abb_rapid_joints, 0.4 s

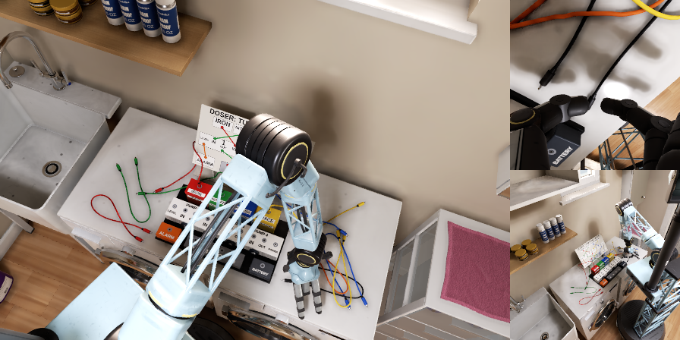R joints -7 62 -21 118 -112 -16 -127, 547 -119 41, -8 -6 -100, -55 -83 9, 15, tips 0 -20 158, 30 124 157, 0 18 160, -30 124 157. Torso joints 764. Base. Camera 169 -161 1401, 39 28 -88, 64 -76 5
MoveAbsJ [-7.5,61.9,-20.8,118.0,-112.2,-15.8,-127.1], vmax, fine, tool0;
g_MoveTo 14.7;
Set_thumb [0.0,-20.2,157.9];
Set_index [30.3,124.2,157.3];
Set_middle [0.0,17.8,160.4];
Set_ring [-30.3,124.1,157.2];
Set_torso [763.7];
Set_base [0.0,0.0,0.0];

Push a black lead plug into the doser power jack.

MoveAbsJ [-9.6,62.9,-23.5,118.4,-107.2,-19.0,-113.7], vmax, fine, tool0;
g_MoveTo 14.5;
Set_thumb [0.0,-20.0,157.9];
Set_index [30.3,124.3,157.2];
Set_middle [0.0,17.6,160.5];
Set_ring [-30.3,124.0,157.3];
